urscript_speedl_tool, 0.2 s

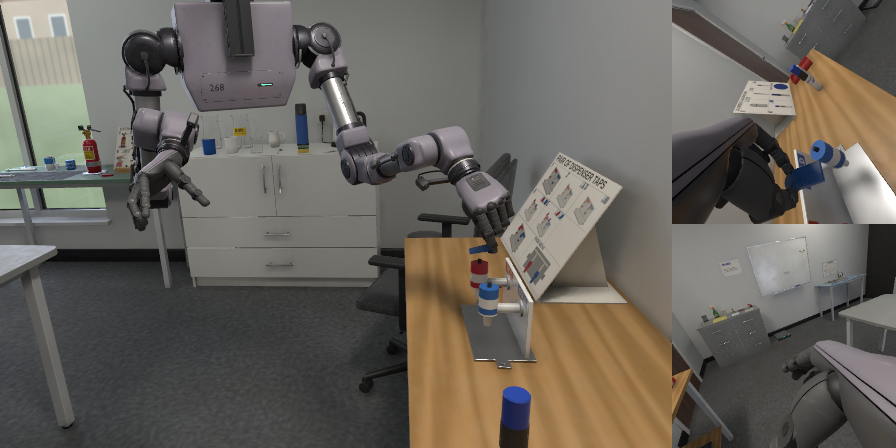R -310 236 891, 51 67 -55, -75 2 -67, 96, tips 15 -12 123, 26 105 124, 5 106 125, -16 106 122, -40 102 103. L 286 337 903, 36 93 -11, -8 15 99, 5, tips 14 -32 124, 22 -60 125, 5 -44 63, -12 -42 56, -28 -39 51. Base. Camera 525, -1 30 95, 100 5 0

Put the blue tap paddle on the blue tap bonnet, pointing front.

speedl(in_tool([0.000, 0.000, 0.000, 0.00, 0.00, 0.00]), a=5) # right
rq_move(0) # right
set_thumb([0.000, 0.000, 0.000]) # right
set_index([0.000, 0.000, 0.000]) # right
set_middle([0.000, 0.000, 0.000]) # right
set_ring([0.000, 0.000, 0.000]) # right
set_little([0.000, 0.000, 0.000]) # right
speedl(in_tool([0.095, -0.178, 0.027, -0.01, 0.00, -0.02]), a=5) # left
rq_move(255) # left
set_thumb([0.000, 0.000, 0.000]) # left
set_index([0.000, 0.000, 0.000]) # left
set_middle([0.000, 0.000, 0.000]) # left
set_ring([0.000, 0.000, 0.000]) # left
set_little([0.000, 0.000, 0.000]) # left
set_base([0.000, 0.000, 0.00])
